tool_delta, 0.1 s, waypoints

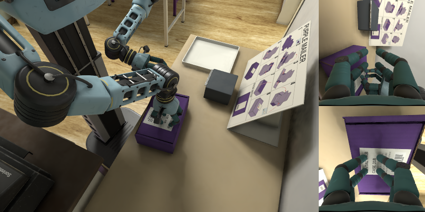R 0 645 382, 3 100 -1, -94 4 33, 20, tips 19 -18 131, 19 18 131, -19 18 131, -19 -18 131. L -6 587 546, 87 38 -31, 36 -92 -13, 16, tips 19 16 131, 19 -16 131, -19 -16 131, -19 16 131. Base. Camera 1535, -4 83 56, 100 5 0

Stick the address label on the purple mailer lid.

R495531500501500499499t500499500i500502501m500501500r500500500 L500501501499501500499t500500500i500500500m500500500r500499499 B500500500
